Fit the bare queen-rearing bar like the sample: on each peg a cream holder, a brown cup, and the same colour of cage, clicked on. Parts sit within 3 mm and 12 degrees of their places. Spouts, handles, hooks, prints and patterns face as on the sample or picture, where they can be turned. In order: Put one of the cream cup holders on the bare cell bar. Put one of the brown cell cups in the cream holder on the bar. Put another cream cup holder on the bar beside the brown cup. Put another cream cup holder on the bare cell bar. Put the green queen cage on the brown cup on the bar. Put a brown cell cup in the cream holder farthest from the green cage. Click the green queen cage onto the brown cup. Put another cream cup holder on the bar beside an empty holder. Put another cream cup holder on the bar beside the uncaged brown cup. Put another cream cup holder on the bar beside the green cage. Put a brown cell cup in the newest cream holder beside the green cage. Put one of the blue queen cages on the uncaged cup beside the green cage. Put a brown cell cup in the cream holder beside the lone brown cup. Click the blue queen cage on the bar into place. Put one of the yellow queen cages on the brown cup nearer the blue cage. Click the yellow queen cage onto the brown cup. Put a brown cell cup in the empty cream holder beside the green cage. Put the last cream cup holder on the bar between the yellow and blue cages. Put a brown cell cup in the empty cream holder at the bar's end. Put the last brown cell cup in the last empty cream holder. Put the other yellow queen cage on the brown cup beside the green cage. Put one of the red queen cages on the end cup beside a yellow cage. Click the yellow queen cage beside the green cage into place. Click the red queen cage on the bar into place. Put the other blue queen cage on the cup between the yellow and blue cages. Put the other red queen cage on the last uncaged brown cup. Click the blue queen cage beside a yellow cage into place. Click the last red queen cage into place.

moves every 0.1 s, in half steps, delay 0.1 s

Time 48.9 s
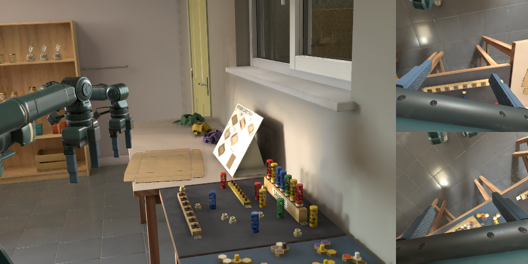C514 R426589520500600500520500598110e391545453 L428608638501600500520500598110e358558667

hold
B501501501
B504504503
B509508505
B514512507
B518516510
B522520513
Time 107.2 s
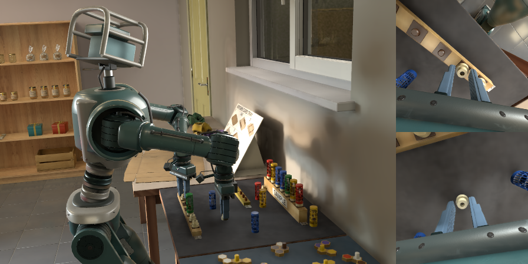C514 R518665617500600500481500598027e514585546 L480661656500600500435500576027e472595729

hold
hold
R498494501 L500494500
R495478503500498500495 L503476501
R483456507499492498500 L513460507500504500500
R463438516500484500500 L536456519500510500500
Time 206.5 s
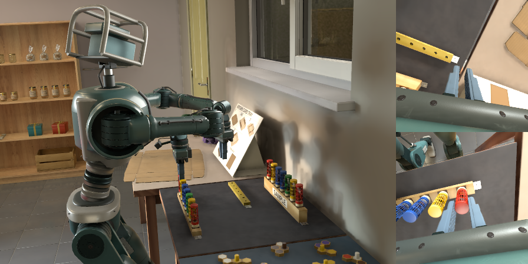C514 R478647668500600500482500598024e508578600 L522640710500600500465500594012e456578745

R500506500
hold
R500504500
hold
hold
R500500500
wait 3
R500500500500500500506
hold
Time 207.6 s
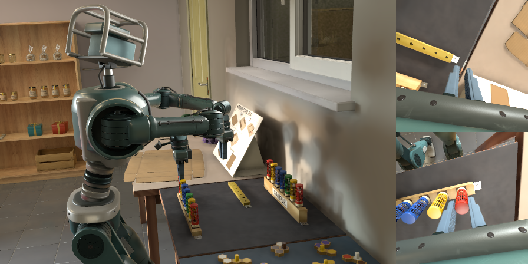C514 R478648668500600500482500598024e508578601 L522640710500600500465500594012e456578745

hold
hold
R500498500
R500488500
R502478499
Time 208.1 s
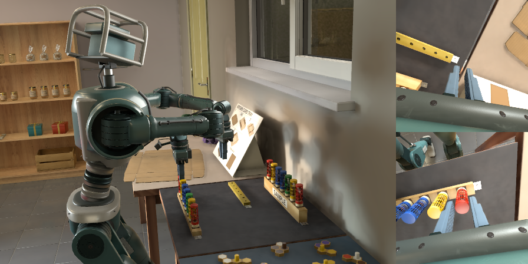C514 R478648668500600500482500598030e508578601 L522640710500600500465500594012e456578745

R502474499
R500478500
R500486500
hold
hold
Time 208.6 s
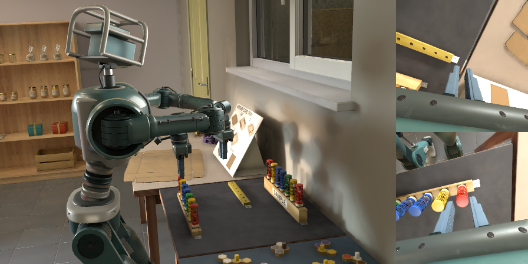C514 R478642668500600500482500598030e508575600 L522640710500600500465500594012e456578745

R500500500500500500482
hold
hold
hold
hold
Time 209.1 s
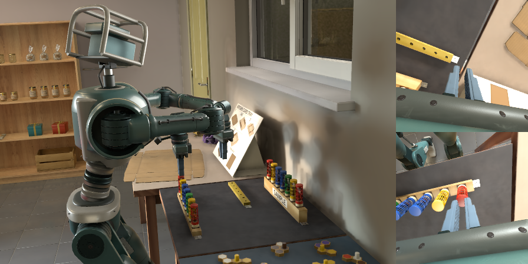C514 R478642668500600500482500598012e508575600 L522640710500600500465500594012e456578745

R500508500
R501518502
R501524502
R500524500
R500528500
R500530500
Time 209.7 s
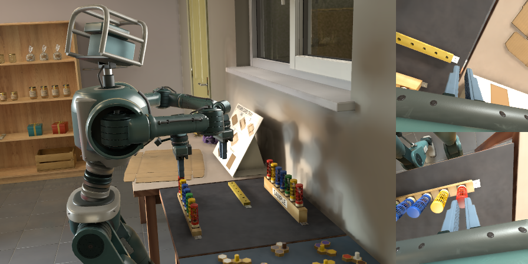C514 R478644668500600500482500598012e508576600 L522639710500600500465500594012e456577745

R500532500
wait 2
R500506500500500500527 L501486502500500500528
R500480500 L500472500
R501456502 L500464500
R500444500 L499464498
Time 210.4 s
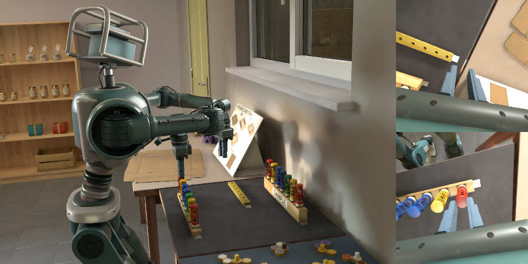C514 R478643668501600500481501598024e508575600 L522637710500600500465500594025e456577745

R499456498 L499478498
R500470500
R500484500
R500494500
hold
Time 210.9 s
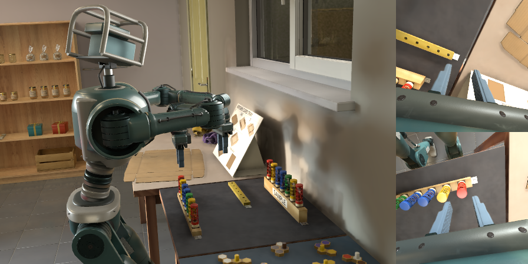C514 R478632668500600500482500598039e508570600 L521632709500600500465500594040e456575745

hold
hold
hold
hold
hold
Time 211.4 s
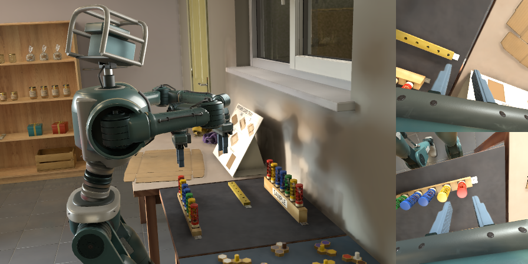C514 R478632668500600500482500598039e508570600 L521632709500600500465500594040e456575745

hold
hold
hold
hold
hold
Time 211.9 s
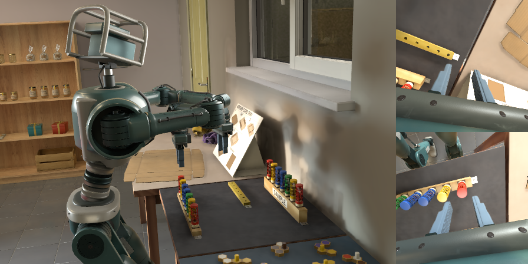C514 R478632668500600500482500598039e508570600 L521632709500600500465500594040e456575745

done
